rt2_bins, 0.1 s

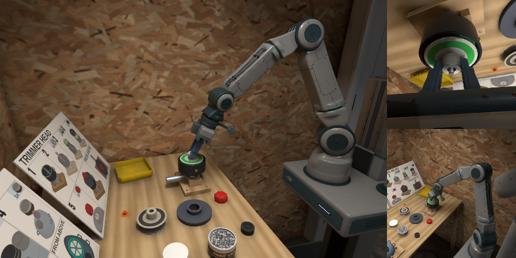R 585 -86 970, 43 -7 -90, 15 99 0, 29. Base. Camera 742 654 1341, -20 -92 -34, -98 21 0

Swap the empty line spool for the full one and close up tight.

0 128 128 127 128 128 128 211 128 128 128
